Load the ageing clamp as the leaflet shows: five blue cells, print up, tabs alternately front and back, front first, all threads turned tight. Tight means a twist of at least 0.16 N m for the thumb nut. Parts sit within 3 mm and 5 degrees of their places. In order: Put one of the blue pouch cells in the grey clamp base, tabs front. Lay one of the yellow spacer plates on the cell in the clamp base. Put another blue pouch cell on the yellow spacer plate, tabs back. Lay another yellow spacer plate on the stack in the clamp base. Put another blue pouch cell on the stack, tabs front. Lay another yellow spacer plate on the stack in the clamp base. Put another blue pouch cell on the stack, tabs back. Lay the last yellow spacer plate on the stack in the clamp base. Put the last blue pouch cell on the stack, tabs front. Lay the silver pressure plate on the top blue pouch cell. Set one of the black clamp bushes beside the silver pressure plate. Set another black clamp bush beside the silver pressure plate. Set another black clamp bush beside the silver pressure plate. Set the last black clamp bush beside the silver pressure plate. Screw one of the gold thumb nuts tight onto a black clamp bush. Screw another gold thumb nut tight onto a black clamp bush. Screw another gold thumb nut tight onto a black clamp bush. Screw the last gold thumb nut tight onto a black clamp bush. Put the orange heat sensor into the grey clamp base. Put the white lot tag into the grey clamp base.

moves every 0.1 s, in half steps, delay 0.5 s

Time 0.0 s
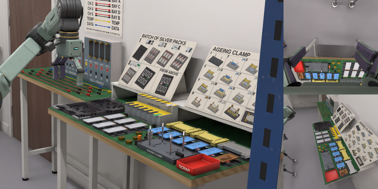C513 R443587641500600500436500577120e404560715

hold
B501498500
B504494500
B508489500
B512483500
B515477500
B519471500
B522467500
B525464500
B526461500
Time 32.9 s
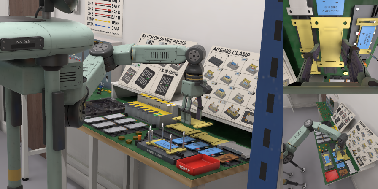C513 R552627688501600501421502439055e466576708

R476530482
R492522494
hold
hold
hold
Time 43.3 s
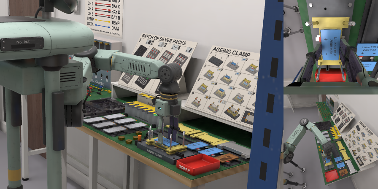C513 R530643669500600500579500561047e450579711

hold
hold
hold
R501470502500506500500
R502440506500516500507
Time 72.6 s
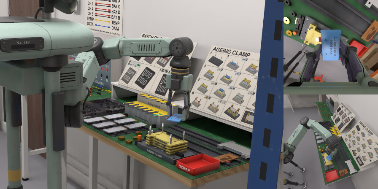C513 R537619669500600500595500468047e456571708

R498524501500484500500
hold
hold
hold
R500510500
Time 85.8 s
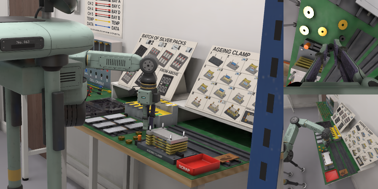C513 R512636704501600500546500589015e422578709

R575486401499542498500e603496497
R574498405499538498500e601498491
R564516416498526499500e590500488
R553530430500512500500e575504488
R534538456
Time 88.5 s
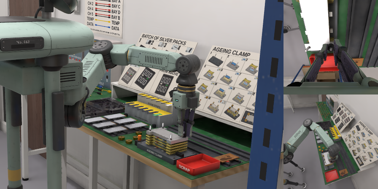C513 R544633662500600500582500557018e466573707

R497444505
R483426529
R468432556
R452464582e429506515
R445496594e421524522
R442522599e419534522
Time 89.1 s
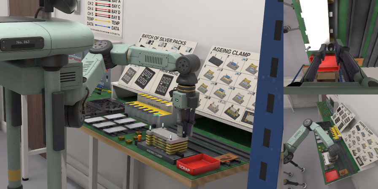C513 R544629662500600500582500557024e465571706

R440532601e418536518
R441542597
R444550592
R446558589
R449562586
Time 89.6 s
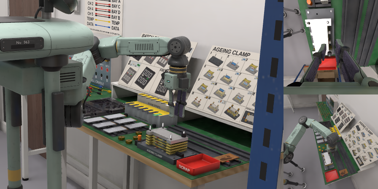C513 R536619677501600500582500557024e451571708

R457562572
R464562559
R479552537
R490538517
R497522505
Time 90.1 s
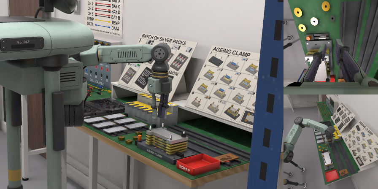C513 R521630702500600500582500557024e432581712

hold
R500500500
hold
R500502500e501510502
R500518500
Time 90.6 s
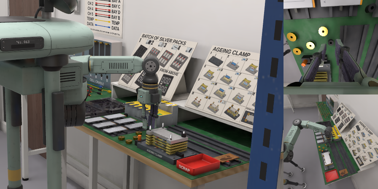C513 R513644715500600500582500557024e423589712

R500534500
R500534500
R500524500
hold
R500504500
hold
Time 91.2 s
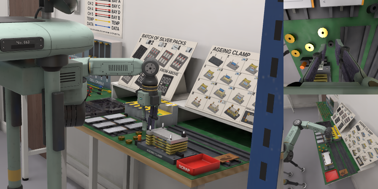C513 R513647715500600500582500557024e423591712

R500500500500500500489
hold
hold
hold
hold
hold
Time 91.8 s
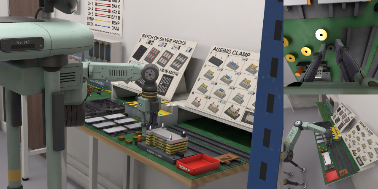C513 R513652715500600500582500557024e423593713

R500500500500500500496
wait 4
R501476498
R502448491
R507418473500504500500
R515406450500506500500
R523408425500506500500
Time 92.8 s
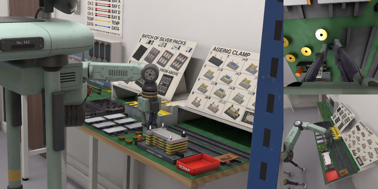C513 R513652715500600500582500557016e423593713

R528424412498506501500
R531438400498508501500
R533450394498508501500e557464495
R534460387498506501500e567468494
R535470385498506501500
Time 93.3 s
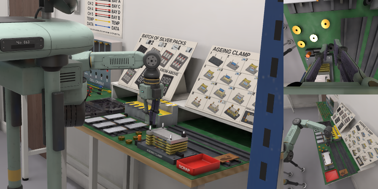C513 R515635708501600501583499555016e425586712

R536480382500508500500
R537492384500508500500
R532508396
R527524410498504501500e567492488
R518532443
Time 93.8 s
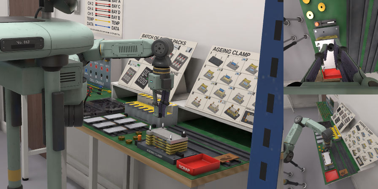C513 R524620678500600500587500550016e441572709

R509534473498502499500
R502522491
hold
hold
R501500502
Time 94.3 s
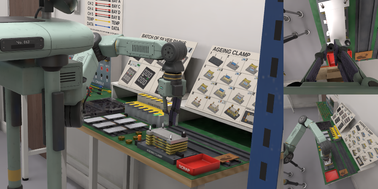C513 R531622655499600501589500545016e456567706

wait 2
R500510500
R500522500
R500528500
R500526500
R500522500
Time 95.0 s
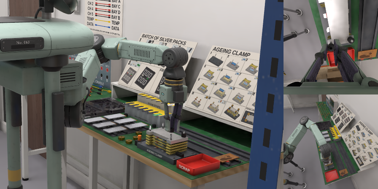C513 R532626653500600500589500545016e459568706

R501518502
R500510500
hold
hold
hold
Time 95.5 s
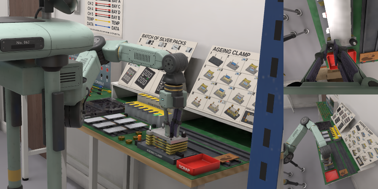C513 R532631653500600500589500545016e459570706

R500500500500500500510
R500500500500500500508
hold
hold
hold
hold
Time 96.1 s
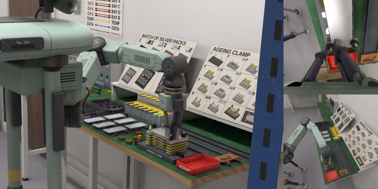C513 R532633653500600500589500545016e460570707

R501466502
R498434509502504499540
R487424545509520495540e461488502
R473438584516540491540e433508514
R466466617522552488540e409532523
R464492626524556487540e401548523
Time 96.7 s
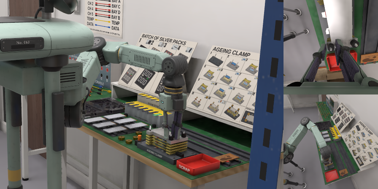C513 R532633653500600500589500545024e460570707

R464512634528560488540e392564521
R465522632529562486539
R468530627529564486500
R470534626529564486500
R475540627529564486500
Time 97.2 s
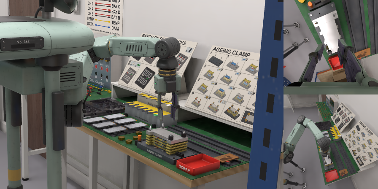C513 R527618671509599510598490518047e442573710

R476546625527562486500
R482552623527560486500
R485560620527558486500
R497564604524552487500
R506568592522544488500
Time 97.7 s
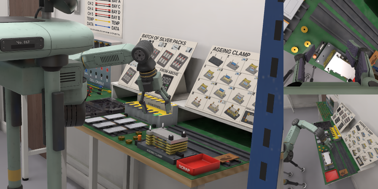C513 R519625704531592523590480460090e413596710

R514558560514528492500
R515544533509516495500
R512524513
R505508505
hold
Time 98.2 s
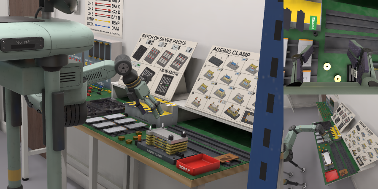C513 R515637731550584521559484421090e400615705

hold
R509514502
R518526505
R518528505
R513516503
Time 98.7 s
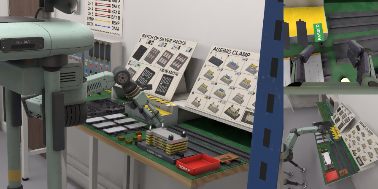C513 R518646739556580519546488412090e401624704

R511508495
R513504486
R517502479
R520500474
R520500476
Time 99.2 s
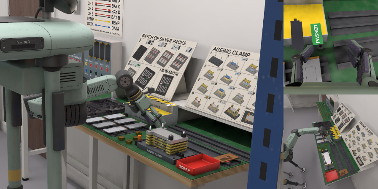C513 R521651740556580519547488412090e403625705

R516500481
hold
hold
R500500500
hold
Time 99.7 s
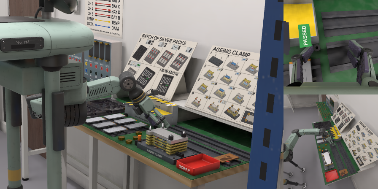C513 R525651736556580519547488412090e405626706

R498496501
R488484501
R473470501
R456452499
R446436500500502500460
R449424503502516506460
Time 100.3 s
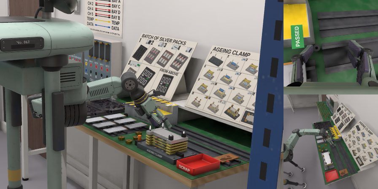C513 R527651734556580519547488412090e406625706

R465420508506534515460
R492424510514562527460e543430530
R518432514518586536460
R531438516520602542460
R536448517522606544466
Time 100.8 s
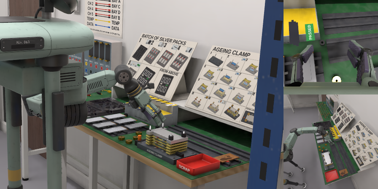C513 R517640734557580519546489412086e399619704

R538478519522606542500
R541510520522604542500e620430513
R529548515521596540500e590442502
R513572509520584536500e559458496
R502592506515554523500e525500501
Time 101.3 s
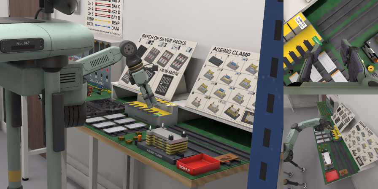C513 R518622738538593498482506402044e419599713

R501594504506522509500e502528506
R500576500
R499548498
R500526500
hold
